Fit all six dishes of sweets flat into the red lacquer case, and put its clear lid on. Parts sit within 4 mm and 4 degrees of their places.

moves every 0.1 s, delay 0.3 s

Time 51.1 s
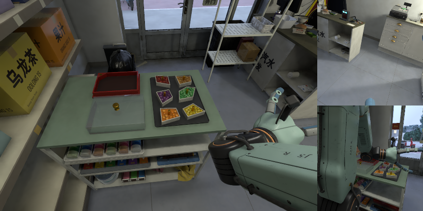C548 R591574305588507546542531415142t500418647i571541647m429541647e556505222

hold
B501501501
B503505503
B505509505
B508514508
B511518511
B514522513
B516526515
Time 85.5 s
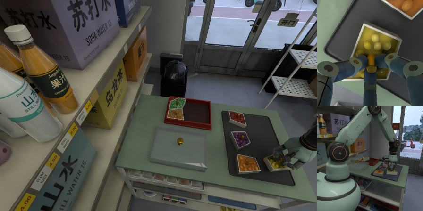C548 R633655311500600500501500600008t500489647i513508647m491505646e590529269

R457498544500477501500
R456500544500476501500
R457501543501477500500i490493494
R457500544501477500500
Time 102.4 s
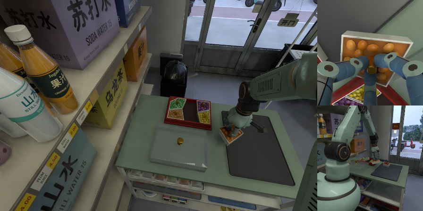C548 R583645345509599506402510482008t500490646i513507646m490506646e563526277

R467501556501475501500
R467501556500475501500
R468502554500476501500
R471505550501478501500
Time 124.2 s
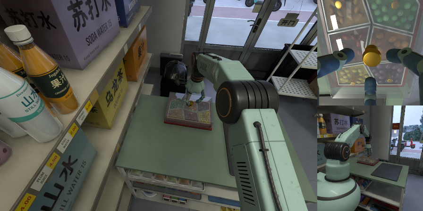C548 R544643390500600507564495576067t500458647i536522647m465521647e549556302

R501464479522500501500
R501473481520500501500
R500483486515500500500
R500492492509500500500
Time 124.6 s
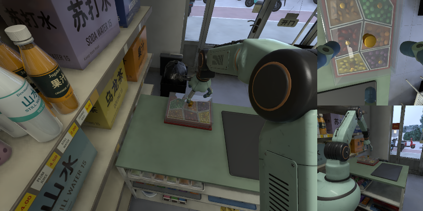C548 R545625383498592539565471571089t500447647i545527647m454527647e550528282

hold
hold
R500500500500500500500
R500500500
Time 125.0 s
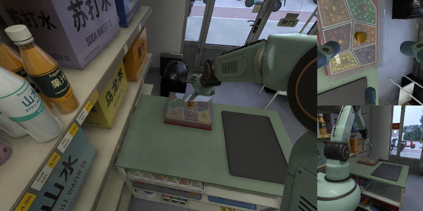C548 R545620379498585553565461565090t500447647i546527647m454527647e551521273

hold
hold
hold
hold
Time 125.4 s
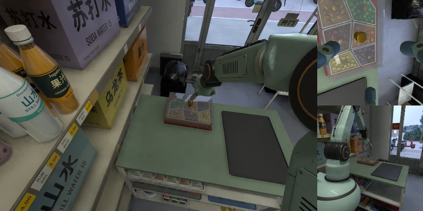C548 R545620379498585553565461565090t500447647i546527647m454527647e551521272

hold
hold
hold
hold
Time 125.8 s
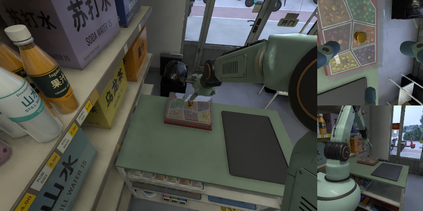C548 R545620379498585553565461565090t500447647i546527647m454527647e551521272

hold
hold
hold
hold
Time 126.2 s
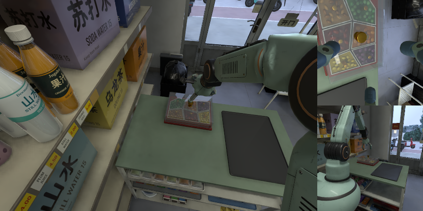C548 R545620379498585553565461565090t500447647i546527647m454527647e551521272

done
